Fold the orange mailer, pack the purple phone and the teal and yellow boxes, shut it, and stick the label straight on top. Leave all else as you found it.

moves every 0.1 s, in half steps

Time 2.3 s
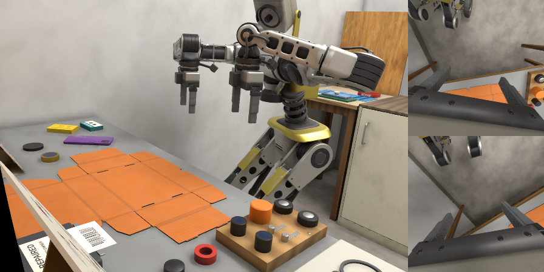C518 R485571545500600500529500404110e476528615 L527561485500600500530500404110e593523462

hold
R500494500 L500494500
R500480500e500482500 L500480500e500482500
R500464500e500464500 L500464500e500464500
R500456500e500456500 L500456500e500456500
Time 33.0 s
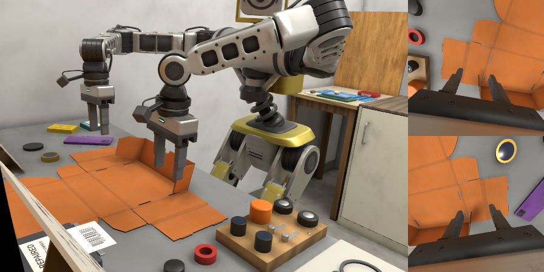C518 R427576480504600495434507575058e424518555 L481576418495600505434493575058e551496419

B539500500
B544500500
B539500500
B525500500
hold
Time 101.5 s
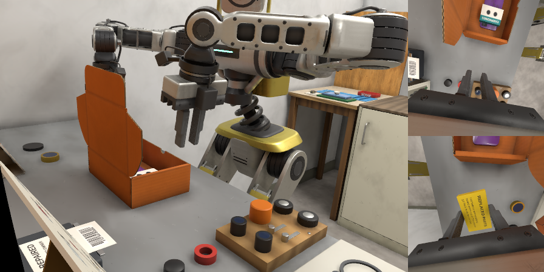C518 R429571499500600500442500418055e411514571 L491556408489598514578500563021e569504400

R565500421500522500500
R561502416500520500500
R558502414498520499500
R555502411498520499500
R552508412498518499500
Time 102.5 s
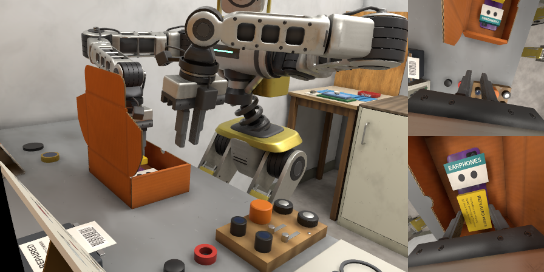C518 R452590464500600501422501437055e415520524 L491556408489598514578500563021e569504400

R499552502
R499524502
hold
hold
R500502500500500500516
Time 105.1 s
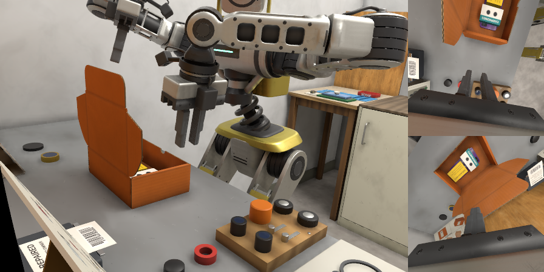C518 R446524453477596482526488404000e422489522 L491556408489598514578500563021e569504400

R454498461501488506500
R472500477499494502500
R491500492
hold
hold
hold
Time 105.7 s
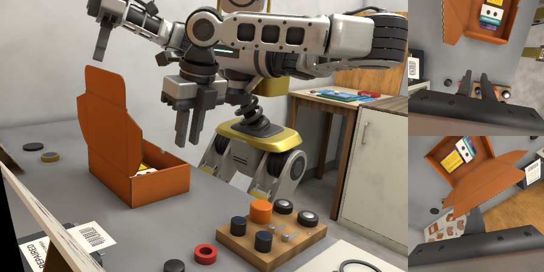C518 R438523446476595480534489407000e423490520 L491556408489598514578500563021e569504400

R500500500
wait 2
R502510501 L500500500500500500478
R502520501
R500524500
R502520501
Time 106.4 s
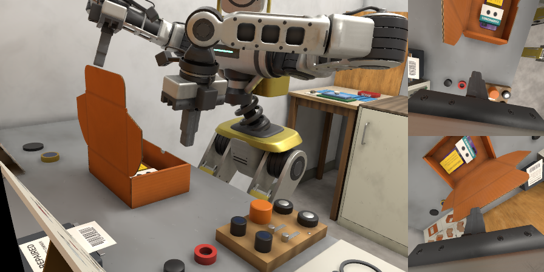C518 R439526446476595480534489407000e422491520 L491556408489598514578500563000e569504400

R509512508
R517512514
R520514517
R523516520503498499500
R528524523
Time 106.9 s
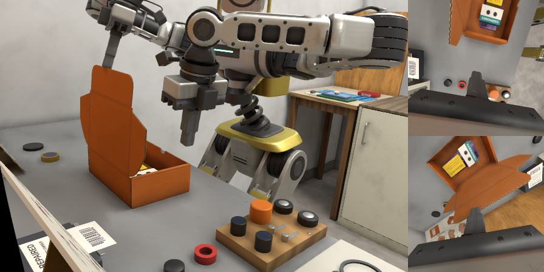C518 R443527450475595480534489407000e421491522 L491556408489598514578500563000e569504400

R532534528
R531550525
R526566522
R517574514
R513566506
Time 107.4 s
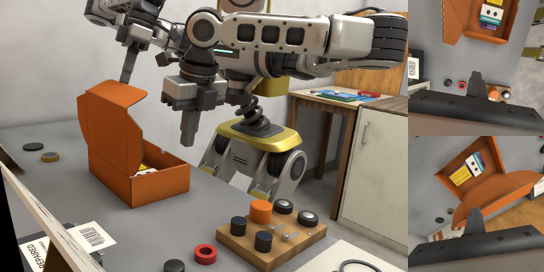C518 R451538456475595480534489407000e419495523 L491556408489598514578500563000e569504400

R507562500
R498562492e496522495
R486558484
R481548485
R499522516
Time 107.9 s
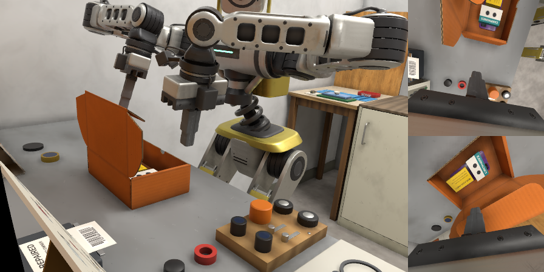C518 R449553454476595480535490407000e418502522 L491556408489598514578500563000e569504400

R514498552499504497500
R502490570499522487500
R475494572497540475500
R457496567494552468500
R450500563496556466500 L496500500
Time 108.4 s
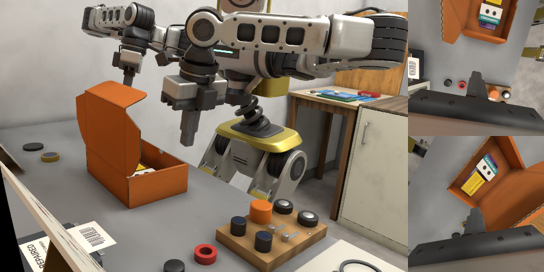C518 R446552471487598482507483402000e411504539 L491556408489598514578500563000e569504400

R445500555498558466500 L481498493
R441500548499560468500 L465496484
R434502536501562472500 L457494482
R429502521505562474500 L457494482
R426504507507560478500e502502523 L457496482498500499500
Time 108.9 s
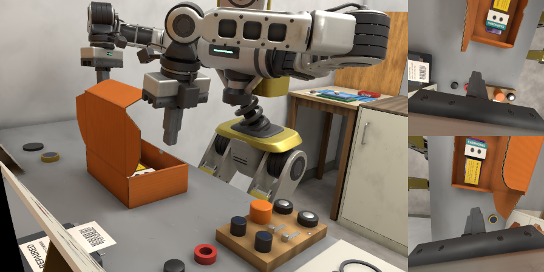C518 R429552483506599484447490416000e410511561 L482555405489598514578500563000e560503400

R426504493511556483500 L456496484
R437504476508540491500 L458496495
R453506462505520496500 L466498504
R470506469503508499500 L478498508
R486502484 L489498502
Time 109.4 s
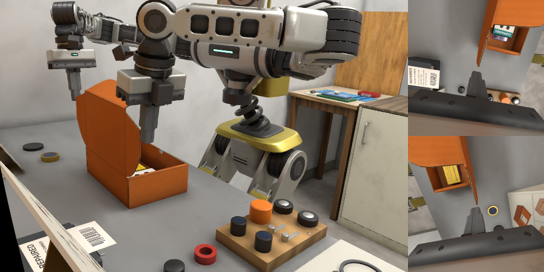C518 R414554477511599488423501437000e409510555 L472554404490599513578499563000e550502401

R496500495
L500500500
hold
hold
R508500498 L497500512
R515500495498502499500 L493500522502500501500
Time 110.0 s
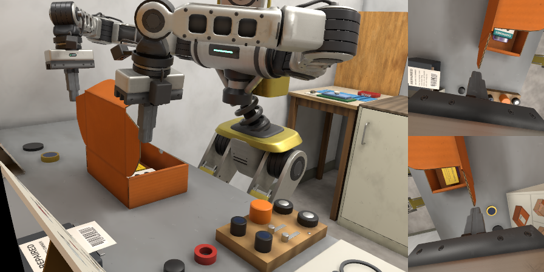C518 R413554476510599487423500437000e409510554 L472554404490599513578500563000e549502401

R515500495 L494500520
R513500499498500499500 L499500513501500503500
R518500505497498498500 L505500518502500504500
R528502508496498495500 L513500525505502503500e520496499
R536502511494500494500 L517500532507502504500
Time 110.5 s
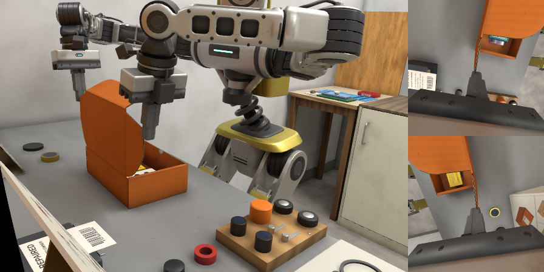C518 R418554477511598485422500437000e409511556 L473554409488598514578500563000e552502401

R538502510493500493500 L517500537508500505500
R546502506493498493500 L514500545508500505500
R549502501493498493500 L509500549509502508500
R549502491491500492500 L499502549509502508500
R545502482491500492500 L490502548510500506500
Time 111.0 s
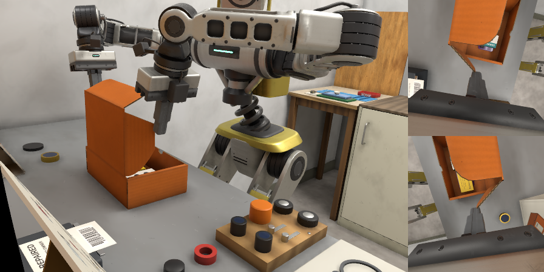C518 R429554478517596479422500437000e409512560 L476554420483596521578501563000e558503400

R542504472493498493500 L482502546508500505500
R538504467493498493500 L476502541508500505500
R528502463493500493500e499498476 L470502535508500505500
R522502466494500494500 L470502528506500506500
R511502479 L480502516
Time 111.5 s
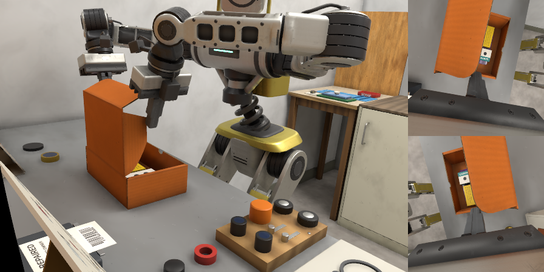C518 R438554470522594473422500437000e409513554 L470554431478594527578500563000e553504400

R503500495 L496502502
R489500517502500504500 L514500485498500499500
R477500535506500506500 L531500470494500494500
R468500539506500506500 L532500461493500493500
R463500536507500504500 L527500458494500494500
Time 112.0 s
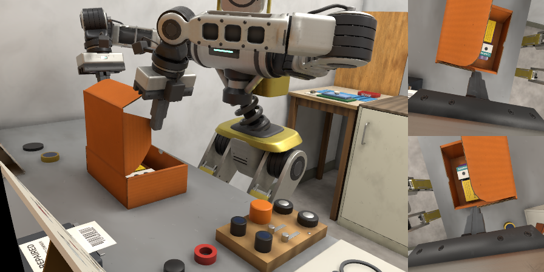C518 R435554475520595475422500437000e409512558 L474554426480595524578500563000e556504400

R459498531507500504500 L522500455493500496500e521492501
R459498523504496505500 L516500453492506497500
R458502502492470512500 L494500458490530508500
R459504476483442520525 L468502465487556520525
R471502453480428528500e497498475 L447502483478572526500
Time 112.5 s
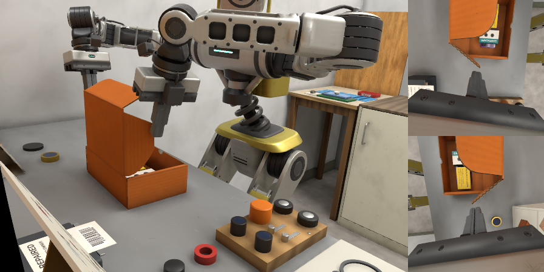C518 R423555477515596476439490421015e409514562 L474555414480596520589510544003e558505400

R489498436477424535540 L435498501469576530540
R506494432477426543500 L436494518463574531530
R516492439480434542530 L442492527463566528540
R514494464485460526500 L465494521476540518500
R505498489
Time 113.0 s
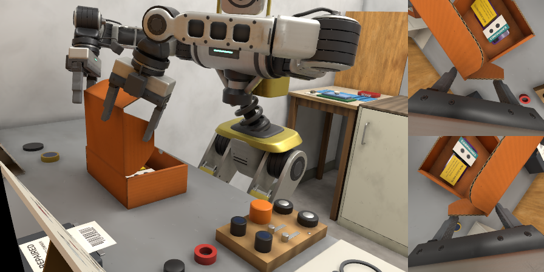C518 R424553462503594465499465406084e409513552 L460553418466594510592535481083e550506400

hold
hold
L500500500500500500500
hold
hold
R510496495493510507506 L495498511495492511507
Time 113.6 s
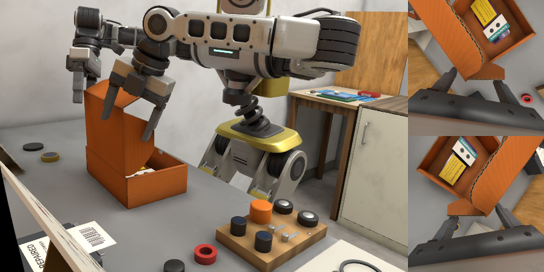C518 R424553462501593463501463407084e409513552 L459553418464593508591537480083e550506400

R520492491481520514510 L489494521490484522511e519486500
R523490491478522516500 L493490522488480526500e522488500
R519494493476522515500 L494492520490480527500e523498498
R519496489475516517500 L491496521490484527500
R520500487478510516500 L490498522489490524500
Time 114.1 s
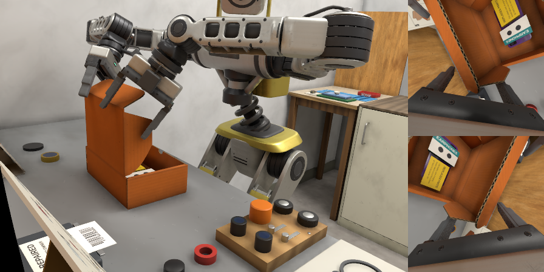C518 R430551459478581445493443418094e409513553 L457551424442581491581557489094e555504400

R518504495487506509500 L500504519495494516500
R513512509496502502490 L514512511500498504490
R514514516 L518516509
R515516517500500500494 L517514511500500500495
R515520517501500498500 L520518510
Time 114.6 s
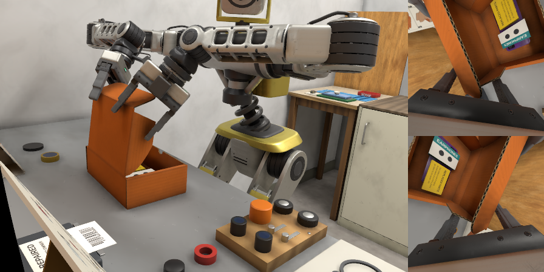C518 R433553461475578442493439421080e409514554 L460554427439578489579560489079e557506400

R515524517501500498497 L520520510
R510516511 L512514508
R502508504503500499500 L503504502
hold
R500502500501500498491 L500500500502500501493
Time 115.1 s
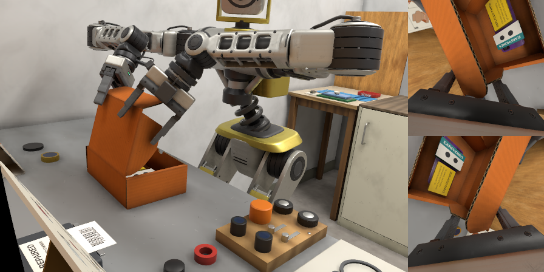C518 R435556464475578443492440420070e409516555 L463557429439578489579560489077e559508399

hold
R500502500500500500503
L499498502500500500500
hold
R501500498500500500497 L499500502500500500497
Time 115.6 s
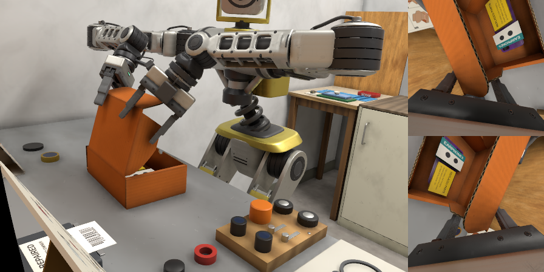C518 R435557464475579443492440420073e409516555 L463557429439578489579560489073e559508399

L499500502500500500509
hold
hold
R510512511501500498500 L511512505501502498500
R516522522502502497490 L521524511502502497489
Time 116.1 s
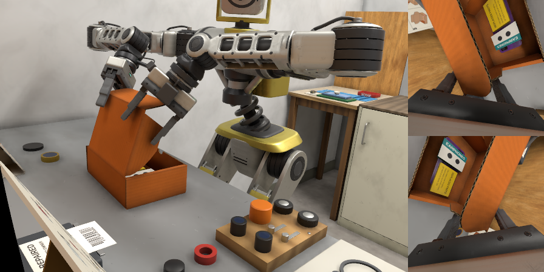C518 R436557464475579444492440420070e409516555 L464558429439579489580560489072e560508399

R520528525502502497490 L525530513504502498500
R518532524502500497490e500508507 L525530513504500498485
R518534521503500495492 L524534511503500495500
R517534518504500493496 L522534510505500492497
R510538521511500486497 L524536504513500484500
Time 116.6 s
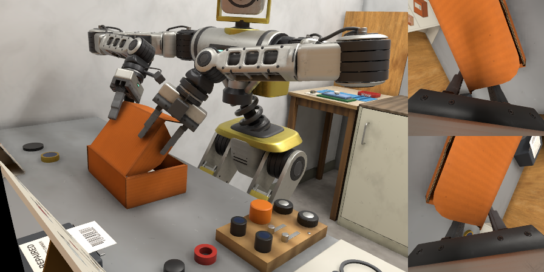C518 R441567471479582447488444418048e409519558 L471567433444583494583555491049e563512399

R505536525519500479497 L523534498517500480496e507498500
R501522517513500484500 L514520497511500486500
R500504507505500492515 L506508499
R500484512513506487500
R503462518523510475511
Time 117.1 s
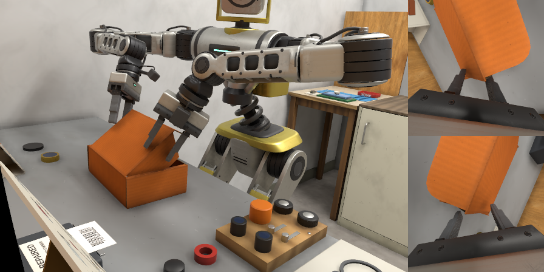C518 R442568476492591459477458412074e409519560 L474571432451587499587549494046e564511399

R515460524532512461500
R527466525536514454509
R535470523538520453500
R541472514535526456500
R543482489525540473500e500484460
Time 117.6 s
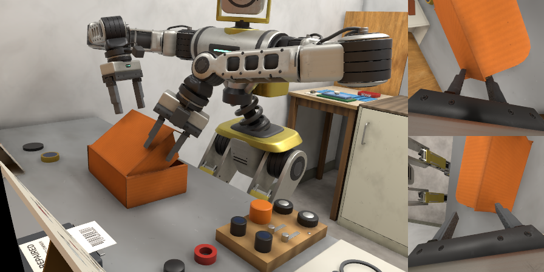C518 R450559480526596487450502413084e409515555 L474571432451587499587549494046e564511399

R544492462512552493500
R547500445503550502500 L500500500
R549506439500540504496 L502498494501500498500
R548516436500528504500 L512488463502498497500
R546526439499518502500 L519480434507494493494
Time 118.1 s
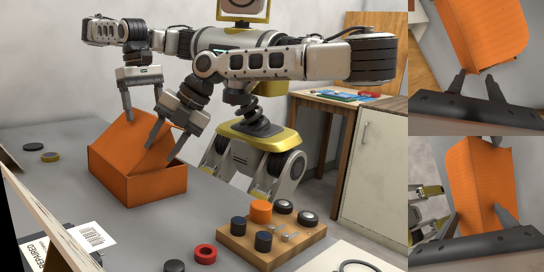C518 R464561465518597482422503437080e411511536 L476569427453588500588547496045e566511399

R529520462 L492490438521482482500
R509508489 L458506459534472470493
R497502501500500500500 L439514473540466464500
L436516478540466464490
L429518488539466466500
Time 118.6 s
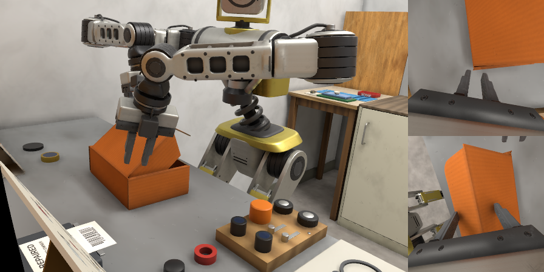C518 R466563462517597481421502439080e413511530 L463571417478595521593514533025e550511400

L423520505535470468486
L424524529523480479500
L429528552510490492489
L436532563501494498500e433510533
L441534566
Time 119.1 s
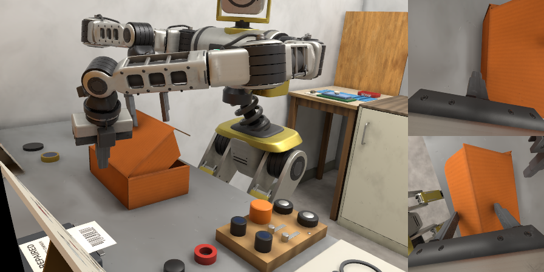C518 R466563462517597481421502439080e413512530 L445578427488593534589495545000e523517408

L451534566499500502500
L461536561
L477526540
L490510520
L497502505
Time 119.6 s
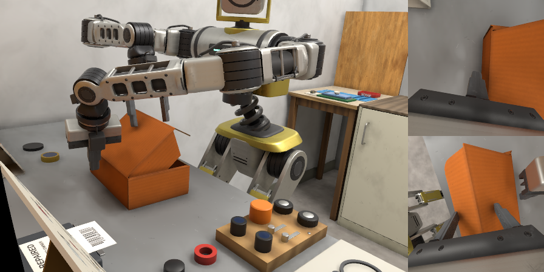C518 R466563462517597481421502439080e413512530 L436585441487593533589496545000e514520415

L499502502
hold
hold
R507506497498502503500 L508500503
R512510493493502507494 L514500504
